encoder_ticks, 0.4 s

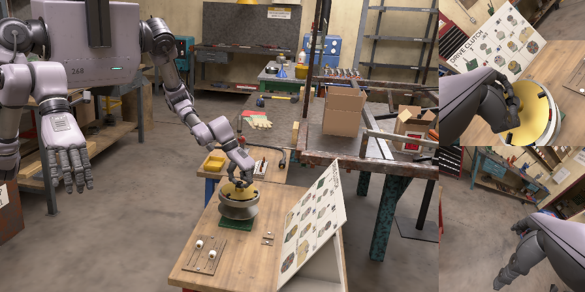R joints 24 16 127 -163 112 -169, 476 -199 399, 0 0 -100, 100 0 0, 96, tips 15 -12 123, 26 105 124, 5 106 125, -16 106 122, -40 102 103. L joints -33 28 120 -2 -56 44, 319 403 145, 0 1 -100, -93 -37 0, 8, tips 16 -29 108, 22 -59 109, 5 -44 71, -11 -40 63, -27 -37 57. Torso joints 619. Base. Camera 1279 -399 778, -75 55 -36, 58 82 4
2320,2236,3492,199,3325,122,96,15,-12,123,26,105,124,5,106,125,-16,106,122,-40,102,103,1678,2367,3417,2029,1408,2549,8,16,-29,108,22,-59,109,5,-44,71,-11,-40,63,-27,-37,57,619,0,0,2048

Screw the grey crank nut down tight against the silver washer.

2320,2234,3492,196,3325,120,96,15,-12,123,26,105,124,5,106,125,-16,106,122,-40,102,103,1623,2671,3390,2587,1656,1977,0,17,-38,105,22,-53,106,5,-44,67,-11,-40,59,-27,-37,55,619,0,0,2048
